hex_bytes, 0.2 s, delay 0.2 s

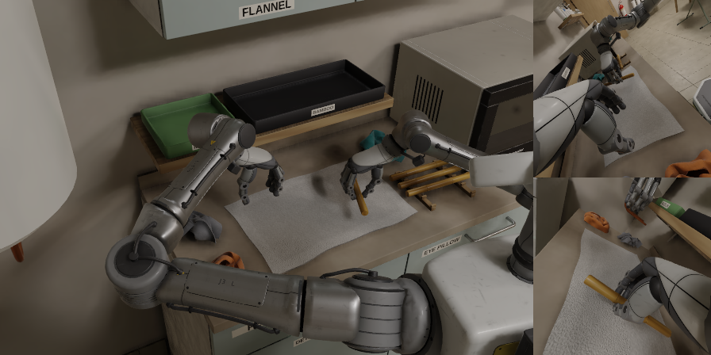R 243 931 1152, -10 99 -1, -99 -10 -8, 16, tips 16 35 133, 25 66 135, 6 67 135, -11 67 131. L -20 813 1003, 0 100 0, -85 0 -53, 60, tips 12 -13 134, 25 -89 135, 6 -89 135, -11 -89 131. Base. Camera 996, 0 61 80, 100 1 0

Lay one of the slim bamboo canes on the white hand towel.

7EC8FD82681F8276B4FE98008008008008008008008008008008008008008008008008008006C4800800800800800800800800800800800800800800800
